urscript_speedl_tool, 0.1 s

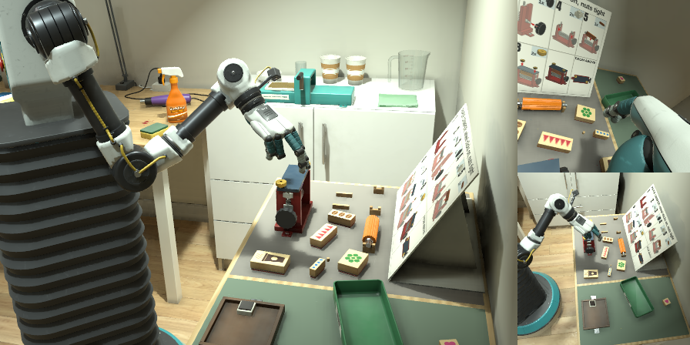R 41 525 1200, 17 98 2, 64 -10 -77, 96, tips 15 -12 123, 23 106 124, 6 106 125, -10 40 66, -22 39 60. Base. Camera 728, -2 42 91, 100 4 0

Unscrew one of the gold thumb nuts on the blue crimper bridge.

speedl(in_tool([0.036, -0.068, -0.002, 0.21, -0.27, -0.27]), a=5)
rq_move(0)
set_thumb([0.000, 0.000, 0.000])
set_index([0.000, 0.000, 0.000])
set_middle([0.000, 0.000, 0.000])
set_ring([0.000, 0.000, 0.000])
set_little([0.000, 0.000, 0.000])
set_base([0.000, 0.000, 0.00])
